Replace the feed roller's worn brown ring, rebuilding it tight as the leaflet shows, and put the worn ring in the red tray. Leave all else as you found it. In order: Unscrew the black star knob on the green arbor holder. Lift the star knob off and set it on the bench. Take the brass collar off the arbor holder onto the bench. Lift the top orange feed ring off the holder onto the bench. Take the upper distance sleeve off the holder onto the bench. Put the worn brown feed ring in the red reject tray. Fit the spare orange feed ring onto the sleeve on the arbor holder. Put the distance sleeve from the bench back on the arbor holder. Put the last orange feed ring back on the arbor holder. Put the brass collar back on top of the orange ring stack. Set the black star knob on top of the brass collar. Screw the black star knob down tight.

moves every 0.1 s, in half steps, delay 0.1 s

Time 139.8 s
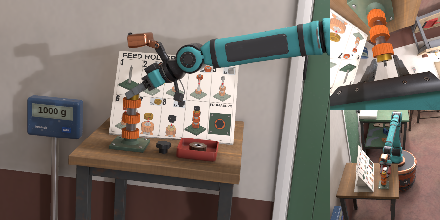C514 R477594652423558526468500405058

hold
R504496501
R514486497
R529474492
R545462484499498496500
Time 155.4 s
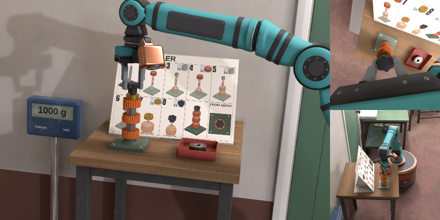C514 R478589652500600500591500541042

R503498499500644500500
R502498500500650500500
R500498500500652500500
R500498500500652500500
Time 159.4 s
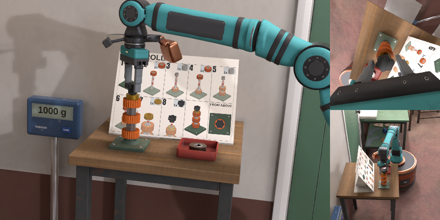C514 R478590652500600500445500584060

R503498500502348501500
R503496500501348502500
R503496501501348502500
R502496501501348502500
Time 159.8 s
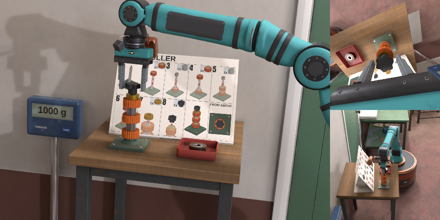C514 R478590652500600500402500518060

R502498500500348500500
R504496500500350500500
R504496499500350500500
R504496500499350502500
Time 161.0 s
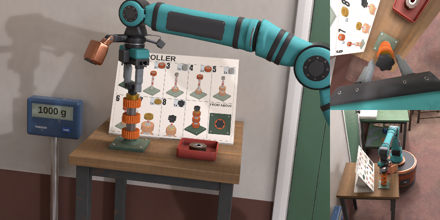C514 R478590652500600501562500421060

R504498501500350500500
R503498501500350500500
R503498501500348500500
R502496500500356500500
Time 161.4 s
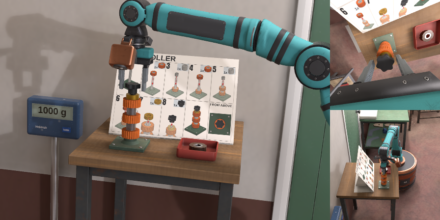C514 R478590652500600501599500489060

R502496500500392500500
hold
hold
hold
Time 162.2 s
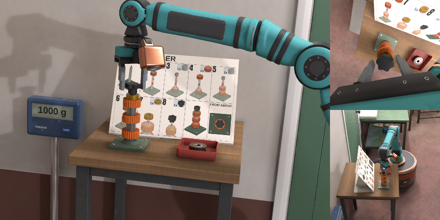C514 R478590652500600500589500545056

R504498502500500500460
R502498501500506500490
R502498501500544500490
R502498501498588499490
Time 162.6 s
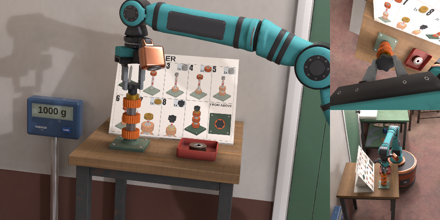C514 R478590652500600500590500544042

R502498501498626499500
R502498501498644499500
R502498500498650500500
R502500500498652500500
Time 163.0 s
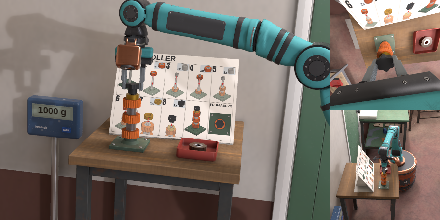C514 R479590652500600501599500484042

R502500499498652501500
R500500500498652501500
R500500500498652501500
R500500500499652502500
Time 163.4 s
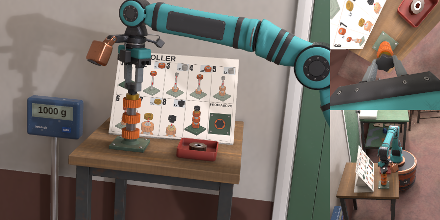C514 R479590652500600500556500417042

R500500500499652502500
R500500500499652502500
R500500502500652502500
R500500502500652502500
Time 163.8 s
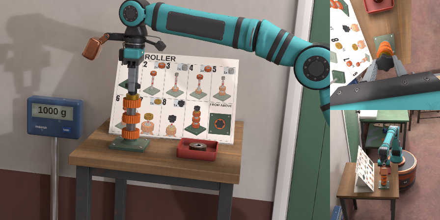C514 R479590652501600500479500402042

R501500502501652502500
R501500502501650502500
R501500502501650502500
R502500501502652501500
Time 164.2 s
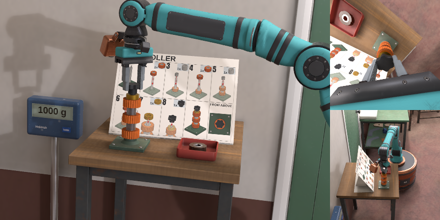C514 R479590652500600500411500455042

R501500503500652500500
R501500502500652500500
R500500502500652500500
R500500502502652500500
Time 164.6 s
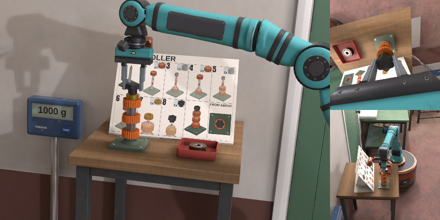C514 R479590652500600500403500524042

R501500502502652499500
R501500502500652500500
R501500501500652500500
R502500501500644500500
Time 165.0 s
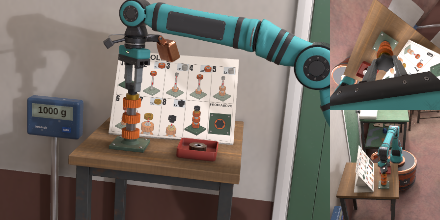C514 R478590652500600500450500587042

R502500501500606500500
R502500502500564500500
hold
hold
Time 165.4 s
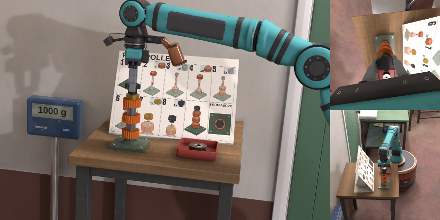C514 R478590652500600500503500600042

hold
hold
R502498500
hold
hold
hold
R502496500500500500500
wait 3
R502496500500500500518
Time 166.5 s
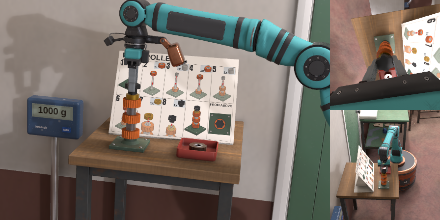C514 R478590652500600500506500600042

hold
hold
hold
R504498500500498500500
R504498502500472500500
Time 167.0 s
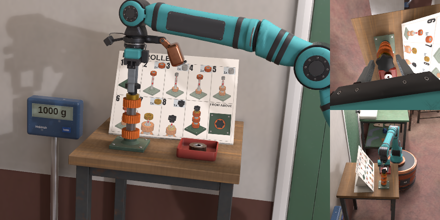C514 R478590651500600500506500600060

R502500502500430500500
R502500502500390500500
R502498502500364500500
R502498500500354500500
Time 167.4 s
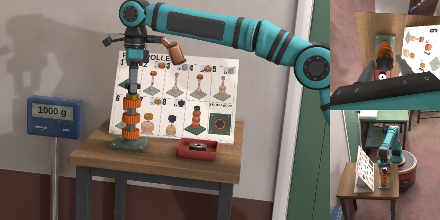C514 R478590652500600500471500596060

R502496501502350501500
R503496499502350501500
R503496500501348501500
R504496499501348502500
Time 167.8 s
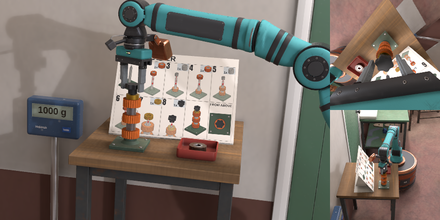C514 R478590652500600500412500547060

R503498501500348500500
R504498501500348500500
R502496500500350500500
R502496500500350502500
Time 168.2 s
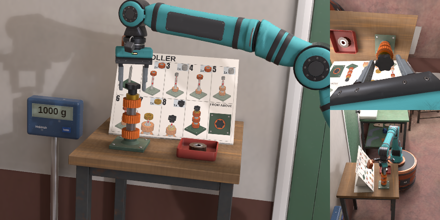C514 R478590652501600500402501478060

R503496499499348502500
R504496501499348502500
R504498502499348501500
R503496501498348501500
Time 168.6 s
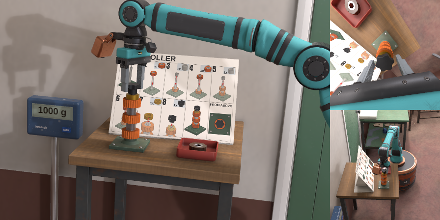C514 R478590652500600500448500415060

R503498501500348500500
R502496500500348500500
R502498500500350500500
R504496501498350499500
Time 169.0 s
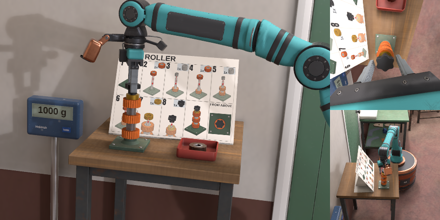C514 R478590652500600500526500403060

R504498502498350499500
R504496501500348500500
R503498500500348500500
R503496501500348500500
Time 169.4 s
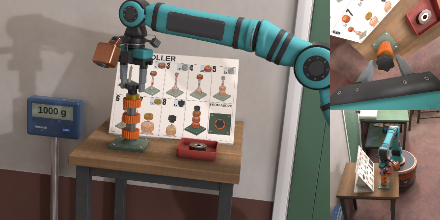C514 R478590652500600500587500451060

R502496499500348500500
R502498500500372500500
R502498500500416500500
hold
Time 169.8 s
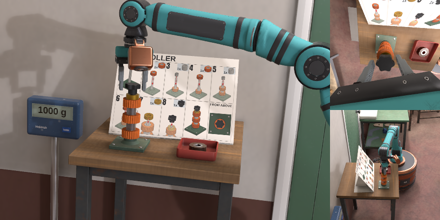C514 R478590652500600500596500528060

hold
hold
hold
hold
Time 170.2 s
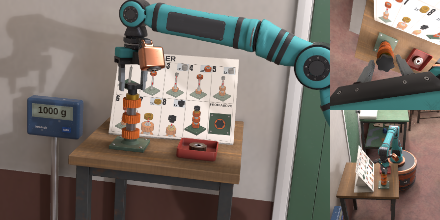C514 R478590652500600500589500545060

R504496500500500500460
R504496500500500500460
R504496500500500500460
R502496501500500500490
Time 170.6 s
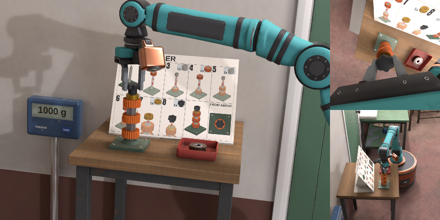C514 R478590652500600500589500545042

R502496501500500500490
R502496501500500500490
R502496501500524500500
R503496499500566500500
R503496499500608500500
R503496499500636500500
R502496500498646500500
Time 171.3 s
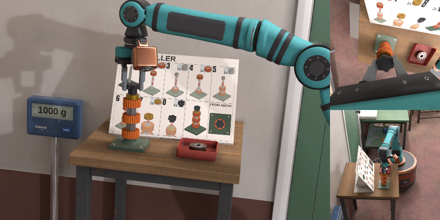C514 R478590652500600500598500522042

R502496500498650500500
R500496500498652500500
R500496500498652501500
R500496500498652501500
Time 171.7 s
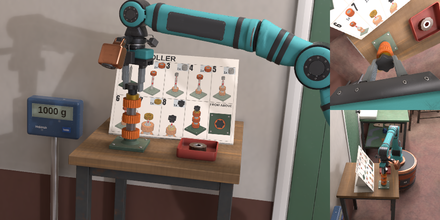C514 R479590652500600500585500447042

R500496500499652501500
R500496500499652502500
R500496500499652502500
R500496500500652502500
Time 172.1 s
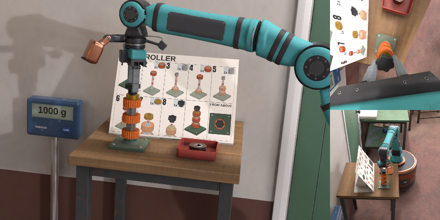C514 R479590652500600500510500401042

R500496500500652502500
R500496502500652502500
R499496503501652502500
R499496503501652502500
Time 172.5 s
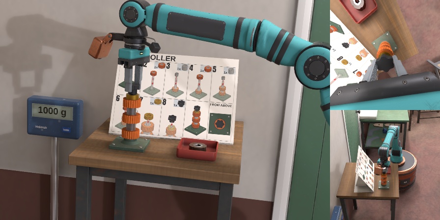C514 R479590651500600500443500418042

R500496503501652501500
R501496503500652500500
R499496502500652500500
R500496502500652500500
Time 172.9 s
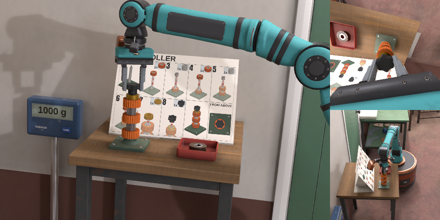C514 R479590651500600500401500484042

R500496502500652500500
R500496502500652500500
R502496504500654500500
R502496503500654500500
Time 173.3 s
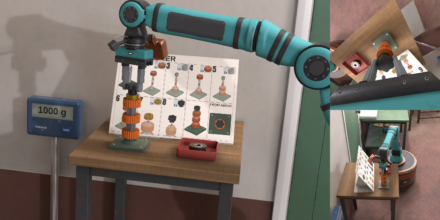C514 R478590651500600500420500560042

R503496503500652500500
R503496502500628500500
R502496501500586500500
hold
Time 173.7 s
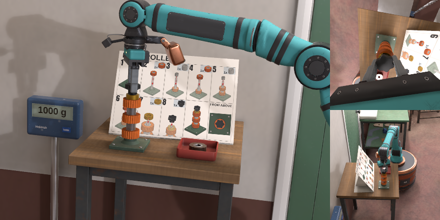C514 R478591652500600500486500599042

R502496502
hold
hold
hold
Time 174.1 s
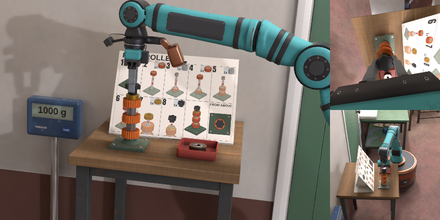C514 R478591652500600500505500600042

R502496502500500500518
hold
hold
hold
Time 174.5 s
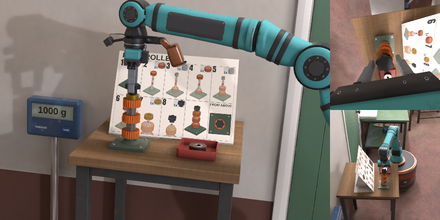C514 R478590652500600500506500600060

R504498500500476500500
R504498500500432500500
R504498500500390500500
R502496500500364500500
R502496500500354500500
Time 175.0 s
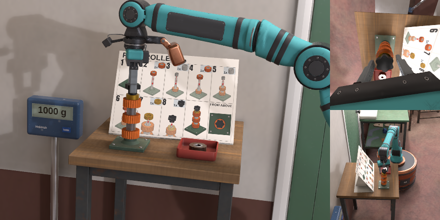C514 R478591652500600500471500596060

R502496501502350501500
R503496499502348501500
R503496500501348501500
R504496499501348502500
